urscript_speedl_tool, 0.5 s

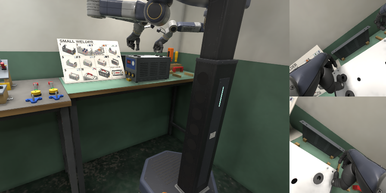R 109 98 1347, -7 100 -1, -55 -3 83, 16, tips 17 25 106, 17 69 108, 6 43 74, -10 40 66, -21 39 60. L -68 77 1190, 2 100 7, 55 4 -84, 16, tips 17 -26 106, 17 -68 107, 6 -44 74, -10 -40 66, -22 -39 59. Base. Camera 1104, 2 34 94, 100 -5 0

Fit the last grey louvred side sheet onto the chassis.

speedl(in_tool([-0.018, 0.220, 0.018, 0.00, 0.12, 0.00]), a=5) # right
rq_move(212) # right
set_thumb([0.000, 0.000, 0.000]) # right
set_index([0.000, 0.000, 0.000]) # right
set_middle([0.000, 0.000, 0.000]) # right
set_ring([0.000, 0.000, 0.000]) # right
set_little([0.000, 0.000, 0.000]) # right
speedl(in_tool([0.062, -0.220, 0.040, -0.01, 0.11, 0.00]), a=5) # left
rq_move(213) # left
set_thumb([0.000, 0.000, 0.000]) # left
set_index([0.000, 0.000, 0.000]) # left
set_middle([0.000, 0.000, 0.000]) # left
set_ring([0.000, 0.000, 0.000]) # left
set_little([0.000, 0.000, 0.000]) # left
set_base([0.000, 0.000, 0.000])
